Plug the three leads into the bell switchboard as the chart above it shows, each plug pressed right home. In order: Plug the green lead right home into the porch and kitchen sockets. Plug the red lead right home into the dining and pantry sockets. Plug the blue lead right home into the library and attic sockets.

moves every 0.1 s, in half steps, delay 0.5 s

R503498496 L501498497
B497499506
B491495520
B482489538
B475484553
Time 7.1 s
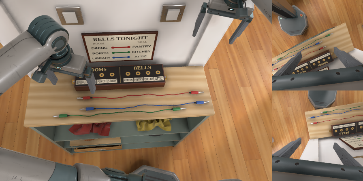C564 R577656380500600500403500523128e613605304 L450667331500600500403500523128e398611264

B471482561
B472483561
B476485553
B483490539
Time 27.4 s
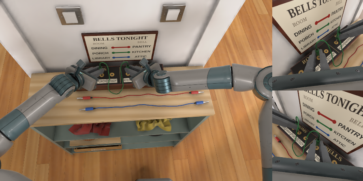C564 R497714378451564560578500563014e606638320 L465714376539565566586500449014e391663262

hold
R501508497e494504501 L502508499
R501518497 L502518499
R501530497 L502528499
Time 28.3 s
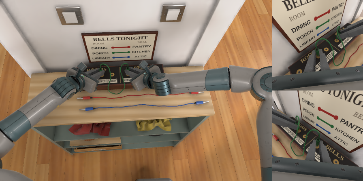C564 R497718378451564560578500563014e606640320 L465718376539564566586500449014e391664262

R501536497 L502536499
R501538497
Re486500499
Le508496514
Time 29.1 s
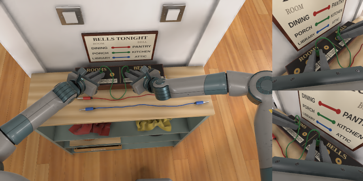C564 R497723378450561562578500563014e607648323 L465722376540561568586501450014e391667262

R501502497 L502504499
R501496497 L502498499
R501492497 L503494498
L503492498497500502500
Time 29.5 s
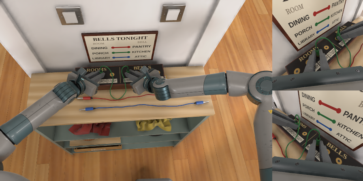C564 R497723379450561562578500563014e606648322 L465722376540561568586501449014e391667262

hold
hold
hold
R503496496 L503496496
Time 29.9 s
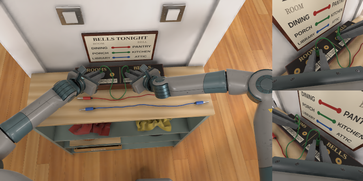C564 R497723379451563560577500563014e606646322 L465722376539564566586500449014e391666262

hold
hold
hold
R503496496500500500510 L503496496500500500510
hold
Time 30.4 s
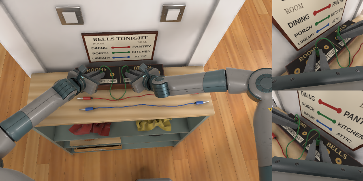C564 R497723379452564559578500563014e606645322 L465722376539565565586500449014e391665262

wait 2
L501500497
R510490490 L496490489
R522474478500498500500 L489476476
R538464470497494490500 L483466466496504509500
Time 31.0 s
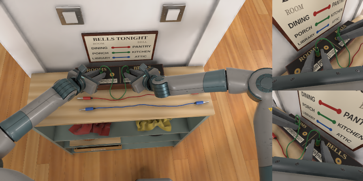C564 R497722378452564560578500563024e606644322 L465722376539565566586499449024e391665262

R548464466491490480500e507416471 L480464461490510519500
R558470468487486468500e494396460 L482466460482516529500
R565474468485482465500e492398457 L479472459477520533500
R573474471483482461500e502420462 L480476461477520536500
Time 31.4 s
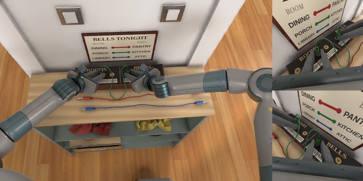C564 R498722378452564559578500563024e606644321 L464721375539565565586499449024e391665262

R580476471483482461500e514446472 L480478461477520536500
R586480470483482461500e524470482 L481482462477520536500
R589486471483480461500e529486491 L480484465477520536500
R593488473482480460500e528496496 L481488467478520535500
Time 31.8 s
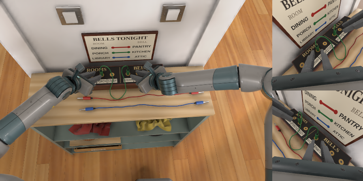C564 R506717372457573553573494568024e609632317 L460716369535573559583506444024e389662258

R594492475482480460500e522500499 L482490469478520535500
R595494477482480460500e518502499 L484496468478520538500
R597496480483480461500e512502500 L484496472478518538500
R598500482483480461500e505504502 L485500474478518538500
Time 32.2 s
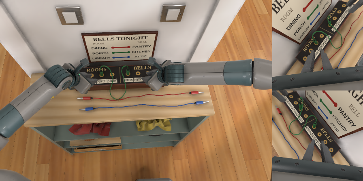C564 R519713367470586541563485577024e612620311 L457712363524587544573514433024e392655262

R597504485483482461500e499504503 L486504476478518535500
R595506486483482461500 L489508476477520536500
R592508488485482460500 L488510479477520536500
R588512490485480460500 L489512481477520536500
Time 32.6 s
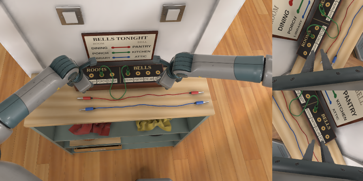C564 R535711364487595529549481585024e617618310 L453711357509595530560519422024e396649267

R586516493484480459500 L490514483478520535500
R581518493484482459500 L493518483478520535500
R575520495485482460500 L495520487479520537500e556486556
R568522494485482460500 L494522490479520537500e562486557
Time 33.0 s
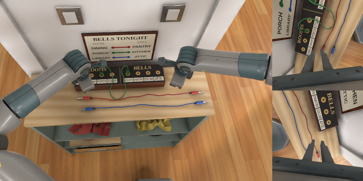C564 R552712361506598518534481592024e618618309 L450712353490598517546520413024e403644274

R563524497483480461500e467542523 L495524491479518537500
R554526497483482461500e463550528 L496526493477518536500
R546528500483482461500 L498530497478518535500
R534528499487482464500 L499528498479518532500
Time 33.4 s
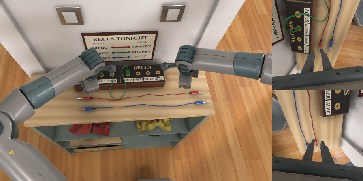C564 R566715360528595510518484597024e616620311 L449715351471595507531516406024e410640282

R523526501490484469500 L499526498483516528500
R513522499492488477500 L499522498488512520500
R509520500495494487500 L502520499493508513500
R506516499498496492500 L502514499497504506500
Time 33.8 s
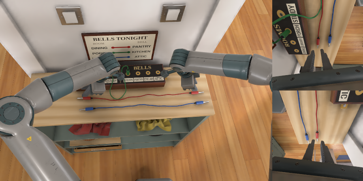C564 R577720359549587505504492600024e611625314 L447720350451587499517509402024e420638291

hold
hold
hold
R501512497501500502500 L504510495500504500500
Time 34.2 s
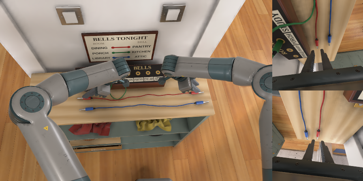C564 R581725360563578504494499600024e603631317 L447725350437578496507501400024e429640299

R502526495499500503500 L506524494500506500500
R502538495e508540514 L506538494500508500500
R503540496e513550518 L503540498
R503536496e512548516 L503536498
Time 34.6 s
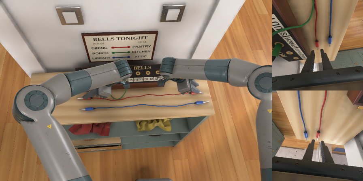C564 R581727360565576504493500600024e601633317 L447727350436577496506500400024e431641301

R503528498 L502526499
R501518497 L503518496
R501510497
R501504497 L503502496
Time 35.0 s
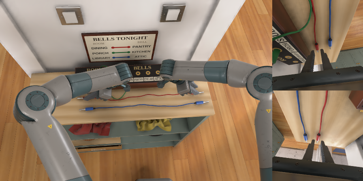C564 R581731360564577504493500600024e601635318 L447731350436577498503500400024e431643301

hold
hold
R502498499501500502476 L502498499500500500476
hold
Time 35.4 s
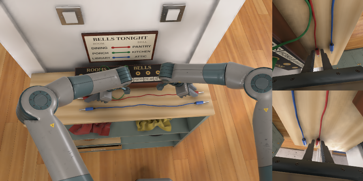C564 R581736359564577504493500600024e603642321 L447736350436577499502500400024e431647302

hold
hold
hold
hold
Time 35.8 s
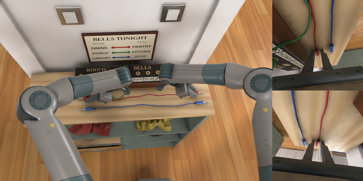C564 R581737359564577504493500600014e603642321 L447737350436577499502500400014e431647302

R491484496 L503482496
R476468495501502502500 L503466496502500499500
R458450494506506510500 L502450499508494489500
R444444495510512522500 L500444500513488479500
R432440497513516532500 L497440504517482470500
R423440502514518538500 L497438506520480466500
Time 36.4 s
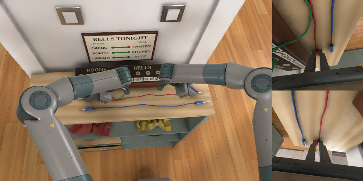C564 R581736359563577504493500600013e603641320 L447736350436577498502500400013e431647302

R416442506515518540500 L495440512522480465500
R414444510517518539500 L493444516522480465500
R410448511517520539500 L490446519522480465500
R409450514517520539500e498480492 L490452519522480465500e454498450
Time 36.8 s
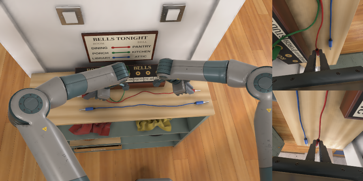C564 R573729359558582505498496600013e602638319 L447729350442582500506504400013e427643299

R409456517515520540500e499486494 L489456522522480465500
R411462518515518540500e500490496 L490460524522478465500
R415466520515518540500 L490464526522478465500
R419468523518518540500 L491468528523480464500
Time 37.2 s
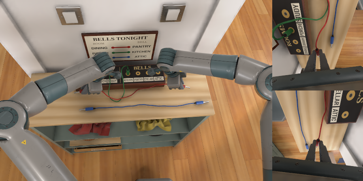C564 R558719361538592508511487599013e604632317 L446719352461592505521514403013e417640289

R421472523518520540500 L491472528523480464500
R426476523518520540500 L491476528523480464500
R430482523515520540500 L492480527522480465500
R438486524515518540500 L493486529521480463500
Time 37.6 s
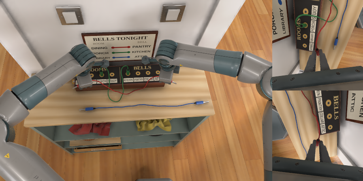C564 R542711364517597514526482595013e604628316 L444712356481597513536519409013e408640280

R445490524515518540500 L493490529521480463500
R451494523517518539500 L494492526523480464500
R455496523517520539500 L496496525523480464500
R461500520517520539500 L497498523523480464500
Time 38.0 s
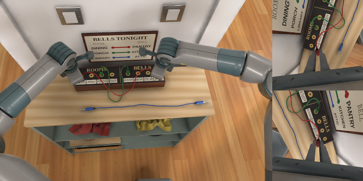C564 R528707368497597523542480589013e606627315 L442707362500597525552521417013e401644272

R468504520518520540500e524510502 L498502522522480465500
R475508521518518540500 L500506521522480465500
R480508518517518539500 L501508518522478465500
R485508513514518538500 L500508516522480465500e478534457
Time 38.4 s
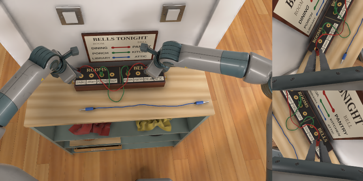C564 R517705374476590536558484580013e610629316 L441706368519590539567517428013e393652263

R489510509512516534500 L501508511521482468500e483530466
R492510507512514530500 L502508508517486472500e487526473
R496512505510510522500 L503512505512490480500e492518482
R499512503506506515500 L503512505508494489500e496514493
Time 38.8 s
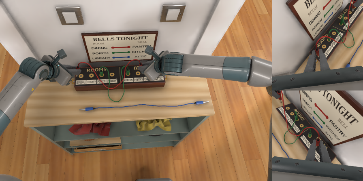C564 R511707378461578549570491571013e615631316 L440707372531579553579510439013e389659256

R500508500 L503510501504496495500
R502502499 L502504499
hold
hold
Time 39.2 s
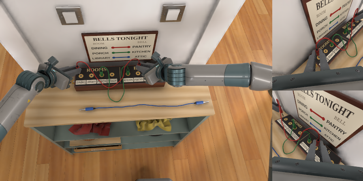C564 R510709379453567557576498565013e619636318 L440709374538567563585502447013e386663251

hold
R502502499 L503502498
R502508499 L503506498
R502516499 L503512498
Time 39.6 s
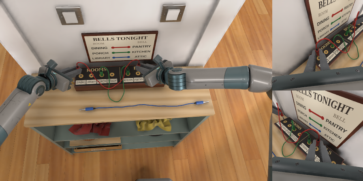C564 R509710380451564559577501564013e621640319 L440711374539564566586500449013e385665249

R503520498 L503518498
R503524498 L503522498
R503524498 L503522498
hold
L503506496
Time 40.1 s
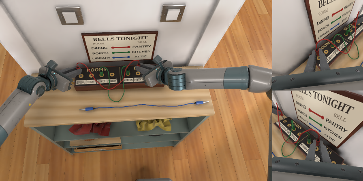C564 R509711380451564559577501564013e621641320 L440712374539564566586500449013e385665249

hold
L503498496
hold
R503500498 L503498498
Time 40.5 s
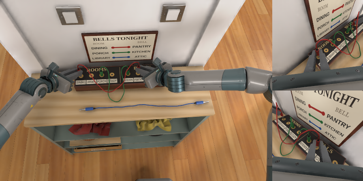C564 R509716380451564559577501564013e621645321 L440716374539564566586500449013e385666249

R503510498e492506502 L503506498
R503520498502502499500e489512504 L503518498
R502530499 L503528498
R502536499 L503536496
R502540499 L503542496
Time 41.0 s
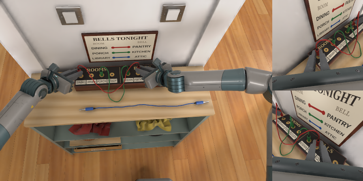C564 R509716380451564559577501564013e621645321 L440716374539564566586500449013e385667249

R502542499 L503544496
R503546501 L503548498
R502538499 L503546498
R502538499 L503536498
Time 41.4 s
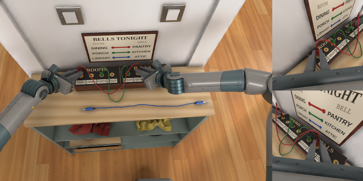C564 R509718380451563560577500563013e621647321 L440718374539564567586501449013e385667249

L503534498
hold
R502538499
hold
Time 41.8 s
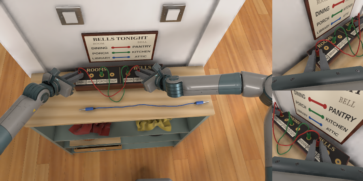C564 R509722380451562561578500563013e621652322 L440722374539562568586501450013e385669249

hold
R502520499e487484498 L503518498
R502504499e488472495 L503504498e503488510
R502498499e488468495 L503496498
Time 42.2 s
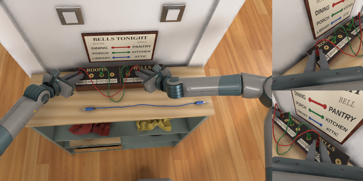C564 R509722380450561562578500563013e621654323 L440722374539561569586501450013e385669250

R502494499 L503492498
R503492498
hold
hold
R503496496
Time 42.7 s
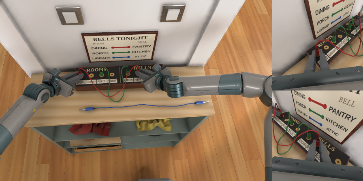C564 R509722380450562561577500563013e621652322 L440722374539563567586501449013e385669250

hold
hold
hold
R503496496500500500511 L503492498502500499511
